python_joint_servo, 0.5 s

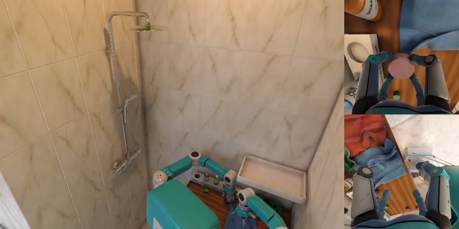R joints 141 82 -106 137 -52 78 117, 303 -232 187, 0 0 -100, -71 70 0, 81, tips 0 -47 123, 47 0 123, 0 47 123, -47 0 123. L joints 99 23 -73 87 -90 88 -28, 470 -30 70, 10 -4 -99, -37 -93 0, 48, tips 0 30 123, 31 0 123, 0 -32 123, -30 0 123. Torso joints 332. Base. Camera -506 -622 1357, 53 69 -49, 79 -61 0
right.servo_j([2.466, 1.431, -1.844, 2.395, -0.916, 1.362, 2.040])
right.gripper.move(0.081)
right.move_thumb(0.000, -0.047, 0.123)
right.move_index(0.047, 0.000, 0.123)
right.move_middle(0.000, 0.047, 0.123)
right.move_ring(-0.047, 0.000, 0.123)
left.servo_j([1.735, 0.400, -1.277, 1.510, -1.573, 1.529, -0.486])
left.gripper.move(0.048)
left.move_thumb(0.000, 0.030, 0.123)
left.move_index(0.031, 0.000, 0.123)
left.move_middle(0.000, -0.032, 0.123)
left.move_ring(-0.030, 0.000, 0.123)
torso.move(0.332)
base.move(0.000, 0.000, 0.000)

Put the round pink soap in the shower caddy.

right.move_thumb(0.000, -0.048, 0.124)
right.move_index(0.047, 0.000, 0.124)
right.move_middle(0.000, 0.047, 0.124)
right.move_ring(-0.048, 0.000, 0.123)
left.servo_j([1.734, 0.363, -1.285, 1.212, -1.573, 1.515, -0.749])
left.gripper.move(0.034)
left.move_thumb(0.000, 0.016, 0.118)
left.move_index(0.011, -0.001, 0.115)
left.move_middle(0.000, -0.011, 0.115)
left.move_ring(-0.011, -0.001, 0.116)
base.move(0.000, 0.000, -0.001)
